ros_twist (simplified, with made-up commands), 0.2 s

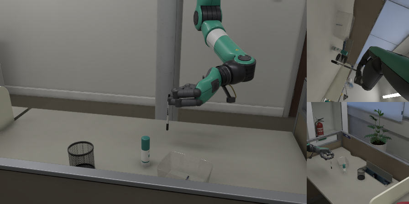R 267 -432 178, -80 -56 -22, 57 -82 3, 0, tips 25 48 133, 28 66 136, 9 56 79. Camera 831 -1053 525, -65 65 -40, 70 71 1

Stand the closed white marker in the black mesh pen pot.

twist: {linear: {x: -0.048, y: -0.159, z: 0.145}, angular: {x: 0.08, y: -0.08, z: 0.00}}
gripper: {position: 0.000}
thumb: {thumb_x: 0.000, thumb_y: 0.000, thumb_z: 0.000}
index: {index_x: 0.000, index_y: 0.005, index_z: 0.000}
middle: {middle_x: 0.000, middle_y: 0.000, middle_z: 0.000}
